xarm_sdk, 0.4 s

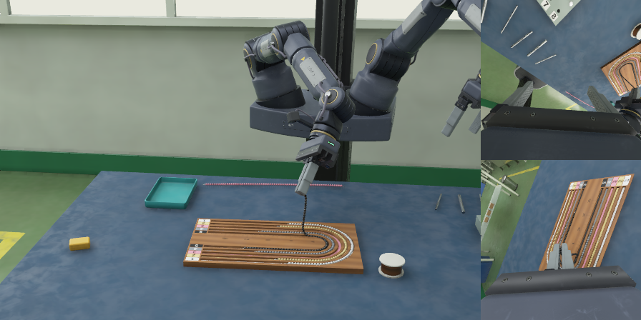R 744 74 948, 69 -21 -69, -66 -57 -48, 4. L 511 409 1045, -7 -36 -93, 82 -56 16, 110. Camera 1914 296 1494, -89 -28 -37, -30 96 -1
right.set_servo_cartesian([743.6, 73.9, 948.3, -145.1, -32.3, -69.6])
right.set_gripper_position(29)
left.set_servo_cartesian([511.1, 408.6, 1045.4, 170.4, 19.4, 52.5])
left.set_gripper_position(850)

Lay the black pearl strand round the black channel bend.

right.set_servo_cartesian([754.5, 36.3, 909.6, -147.9, -25.3, -74.4])
right.set_gripper_position(0)
left.set_servo_cartesian([511.1, 408.7, 1045.4, 170.4, 19.4, 52.5])
